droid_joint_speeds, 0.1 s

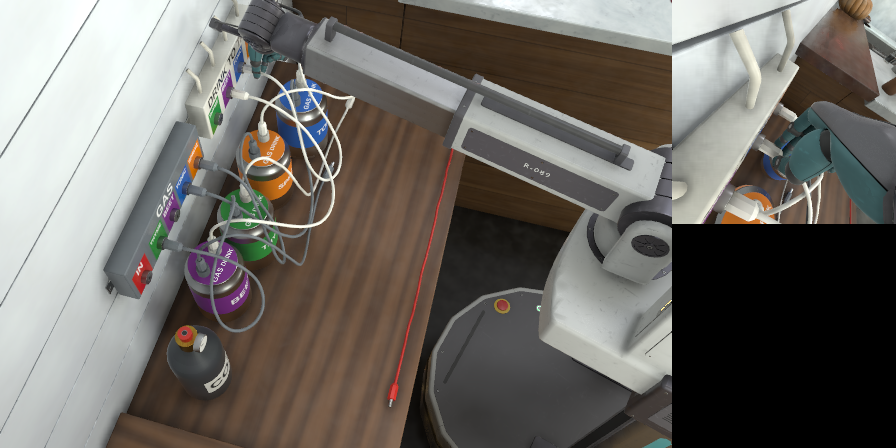R joints -6 95 254 -25 -81 84, 848 14 1066, 14 22 -97, 28 -94 -17, 5, tips 13 34 122, 22 57 122, 6 51 123, -8 28 66, -16 31 57. Torso joints 709. Base. Camera 194 771 2155, 26 -42 -87, -85 -53 0

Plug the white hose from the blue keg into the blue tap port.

[0.00, 0.00, 0.030, -0.01, -0.02, -0.01, 1.00, 0.000, 0.000, 0.000, 0.000, 0.000, 0.000, 0.000, 0.000, 0.000, 0.000, 0.000, 0.000, 0.000, 0.000, 0.000, 0.000, 0.000, 0.000, 0.00]
